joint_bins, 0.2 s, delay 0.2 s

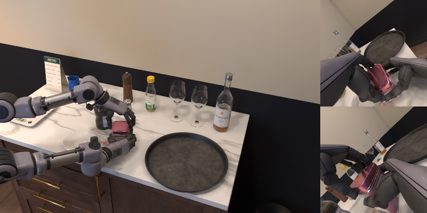R joints 39 -12 39 86 -25 -17, 713 60 981, 31 93 -18, 95 -31 0, 68, tips 15 9 125, 25 92 128, 5 91 125, -15 90 122, -37 90 109. L joints 46 -17 54 -2 -63 -15, 713 61 1023, 5 -2 -100, -91 40 -5, 75, tips 14 -4 125, 25 -95 127, 5 -94 125, -15 -92 121, -37 -91 108. Torso joints 572. Base. Camera 467 -926 1803, 33 76 -56, 92 -39 1

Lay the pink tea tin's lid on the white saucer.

128 128 128 129 128 127 142 128 128 128 128 128 128 128 128 128 128 128 128 128 128 128 128 127 132 127 124 128 161 128 128 128 128 128 128 128 128 128 128 128 128 128 128 128 128 128 128 128
